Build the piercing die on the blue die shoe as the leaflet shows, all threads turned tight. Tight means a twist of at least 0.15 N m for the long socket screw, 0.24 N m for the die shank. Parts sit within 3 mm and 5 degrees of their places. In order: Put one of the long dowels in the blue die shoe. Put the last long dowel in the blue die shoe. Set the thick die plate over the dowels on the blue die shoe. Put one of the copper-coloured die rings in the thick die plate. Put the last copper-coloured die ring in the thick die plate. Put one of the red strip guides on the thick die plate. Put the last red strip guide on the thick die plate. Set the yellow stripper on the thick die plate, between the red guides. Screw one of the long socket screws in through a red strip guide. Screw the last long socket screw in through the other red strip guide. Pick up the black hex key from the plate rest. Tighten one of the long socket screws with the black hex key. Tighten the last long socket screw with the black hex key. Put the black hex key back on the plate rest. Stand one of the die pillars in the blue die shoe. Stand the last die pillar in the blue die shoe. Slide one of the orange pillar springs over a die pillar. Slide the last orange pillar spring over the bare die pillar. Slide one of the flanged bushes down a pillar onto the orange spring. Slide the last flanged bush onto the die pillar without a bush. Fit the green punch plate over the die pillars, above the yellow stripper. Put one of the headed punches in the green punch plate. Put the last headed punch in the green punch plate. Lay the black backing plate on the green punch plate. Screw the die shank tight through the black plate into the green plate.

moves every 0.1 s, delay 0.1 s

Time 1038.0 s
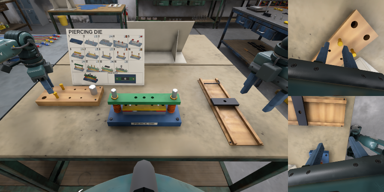C543 R583569318499600501526501404068e630532261 L394597364502600500451500587036e390544289 E500543

L498502504
hold
L500500500500500500500
L500500500
hold
L500501500
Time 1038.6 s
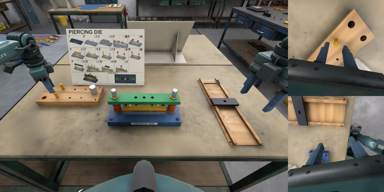C543 R583569318499600501526501404068e630532261 L394598365501600501449500586036e390544289 E500543

L500507501
L500514501500501500500
L500517501
L500515500
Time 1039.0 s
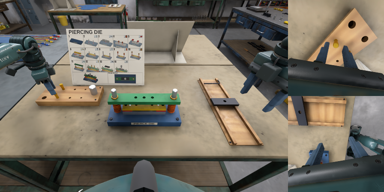C543 R583569318499600501526501404068e630532261 L394602365501600501450500587036e391546290 E500543

L501509500
L500503500
L500500500
hold
L500500500500500500464
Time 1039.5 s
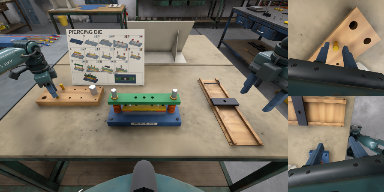C543 R583569318499600501526501404068e630532261 L394605365501600501450500587036e391547290 E500543

hold
hold
hold
hold
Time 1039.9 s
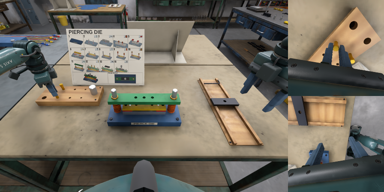C543 R583569318499600501526501404068e630532261 L394605365501600501450500587015e391547290 E500543

hold
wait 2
L500489500
L501478500
L504468499
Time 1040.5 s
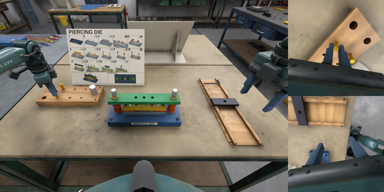C543 R583569318499600501526501404068e630532261 L394600365501600501450499587014e391545290 E500543

L511465498500501500500
L527465495500504500500e497484498
L544468492500507500500e500485500
L554472489500509500500
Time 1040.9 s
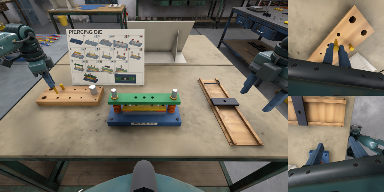C543 R583569318499600501526501404068e630532261 L402588364501600502454499589014e390539289 E500543

L558476488499509500500
L560478488499509500500
L561478488499509499500
L560478488500509499500
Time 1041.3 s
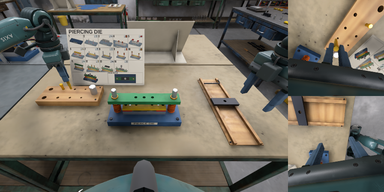C543 R583569318499600501526501404068e630532261 L429576358501600501467500594014e394535293 E500543

L560478488500509500500
L560479488500509500500
L561480488500509500500
L560482488499509500500e533483516
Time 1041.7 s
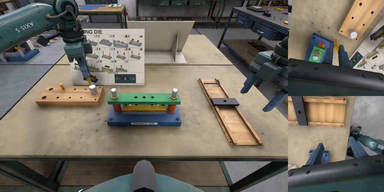C543 R583569318499600501526501404068e630532261 L451568353501600501478499598014e404531300 E500543

L560485488499509500500e535478514
L557494489500509500500e533486512
L552507490500508499500e530498511
L546520491500507499500
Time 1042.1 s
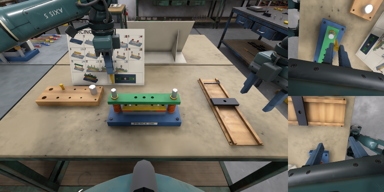C543 R583569318499600501526501404068e630532261 L476565349500600500491500600014e419526305 E500543

L540528492500506500500
L530526493500505500500
L519518496
L508508498500501499500
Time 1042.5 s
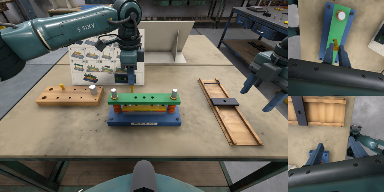C543 R583569318499600501526501404068e630532261 L491574345500600500499500600014e427530308 E500543

hold
L500500500
hold
hold
L499504500501500500500
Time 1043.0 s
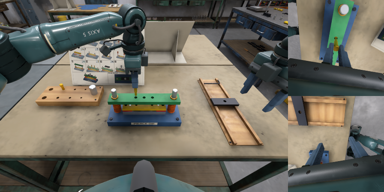C543 R583569318499600501526501404068e630532261 L492576345501600500500500600014e428531308 E500543

L499508500
L499510500
L500510500
L500512500
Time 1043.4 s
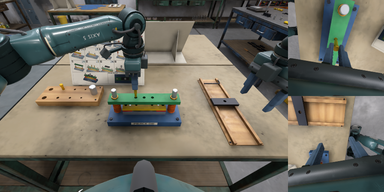C543 R583569318499600501526501404068e630532261 L492580345501600501500499600014e427533308 E500543

L500514500
L500516500
L501516500500500499500
L500516500
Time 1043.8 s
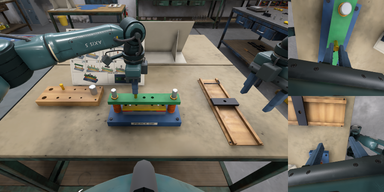C543 R583569318499600501526501404068e630532261 L492586345501600500500500600014e426536309 E500543

L500515500499500499500
L501513500500500500500
L501509500
L501504499
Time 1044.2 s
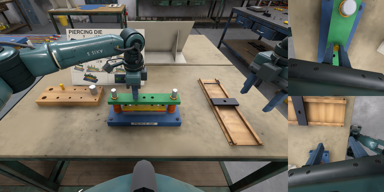C543 R583569318499600501526501404068e630532261 L492591345501600500499500600014e426538309 E500543

L500501500501500500500
hold
hold
L500502500500500500518
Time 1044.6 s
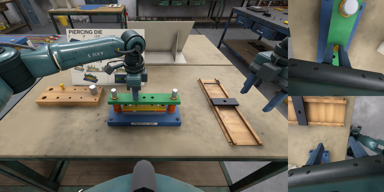C543 R583569318499600501526501404068e630532261 L492591345501600501499499600014e426538309 E500543

hold
hold
hold
hold
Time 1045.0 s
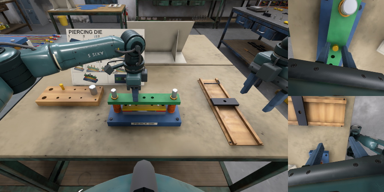C543 R583569318499600501526501404068e630532261 L492591345501600501499499600032e426538309 E500543

hold
L500491499499500500504
L498480499500499500500
L489472504501494500500
L475472509502488500500
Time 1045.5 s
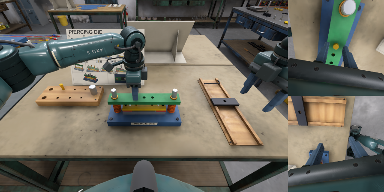C543 R583569318499600501526501404068e630532261 L492586345501600501498499600036e425535308 E500543

L460477516503482499500
L450484518503478499500
L445491520504475499500
L445497520504475499500
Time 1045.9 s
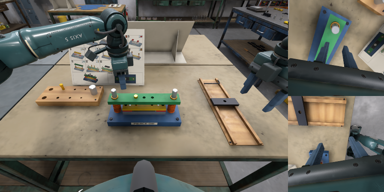C543 R583569318499600501526501404068e630532261 L474577352501600506471495596036e412532303 E500543

L446504520504475498500
L444508520504475498500
L445512520504475498500
L446514520504476498500
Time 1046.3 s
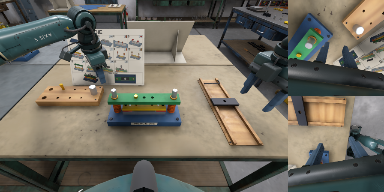C543 R583569318499600501526501404068e630532261 L448580361501599513435491575036e400534297 E500543

L446516520504476497500
L446516519504476496500
L446516519504476496500
L447517519504476496500
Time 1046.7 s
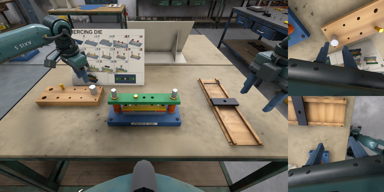C543 R583569318499600501526501404068e630532261 L425587369501598518412492548036e393538292 E500543

L447517520504476496500e492505493
L448517519504477496500
L451515518504478495500
L456515516504480495500
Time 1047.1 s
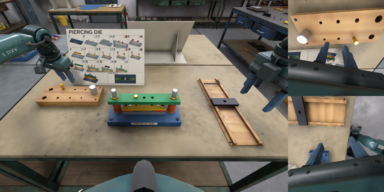C543 R583569318499600501526501404068e630532261 L406593376501597523402496519036e391541290 E500543

L468512512503486497500
L480508508502491499500
L491505504
L497502502501499500500
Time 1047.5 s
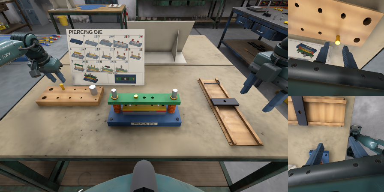C543 R583569318499600501526501404068e630532261 L393597381501597526400501500036e393544292 E500543

hold
hold
L501507499
L502514499
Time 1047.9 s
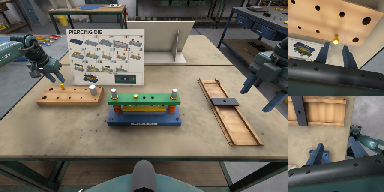C543 R583569318499600501526501404068e630532261 L393599381501596527400501500036e392544291 E500543

L502517500
L501515500
L500509500
hold
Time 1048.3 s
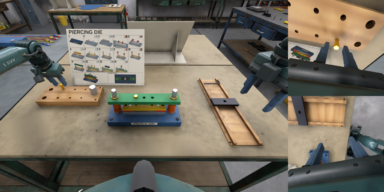C543 R583569318499600501526501404068e630532261 L394604381501596527400501500036e393547291 E500543

hold
hold
L500500500500500500464
hold
hold
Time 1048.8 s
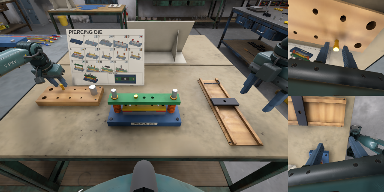C543 R583569318499600501526501404068e630532261 L394605381501596527400501500027e393547291 E500543

hold
hold
hold
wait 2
L500489500
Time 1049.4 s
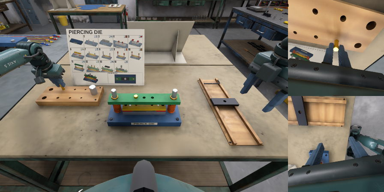C543 R583569318499600501526501404068e630532261 L394605381501596527400501500014e393547291 E500543

L501477500
L506466498500502500500
L514464496499505500500
L531467491498512501500
